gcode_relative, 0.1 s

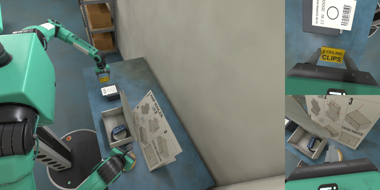R 443 -289 240, 50 45 -74, 66 -75 -1, 0. L 382 369 87, 1 -18 -98, -100 -3 0, 72. Base. Camera 384 -505 1039, 22 55 -81, 96 -28 8

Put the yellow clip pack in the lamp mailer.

T2 G91 G1 X1.5 Y-19.4 Z10.4 A-3.1 B-0.3 C1.5 S62.6
